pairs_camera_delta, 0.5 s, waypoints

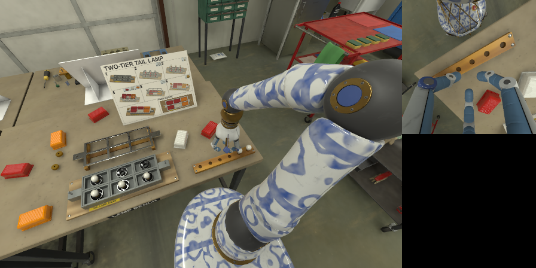R 98 53 710, -1 61 79, -78 -50 38, 35, tips 0 -26 146, 22 13 147, -22 13 146. Base. Camera 1548, 0 -61 -79

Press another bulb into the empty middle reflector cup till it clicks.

position x=+75 y=+0 z=+28 rotation rx=+0.2 ry=+0.5 rz=-0.4 grip=+1 thumb thumb_x=+0 thumb_y=+1 thumb_z=+0 index index_x=+0 index_y=+0 index_z=+0 middle middle_x=+0 middle_y=+0 middle_z=+0 | base forward=+0 left=+0 turn_left=+0.0
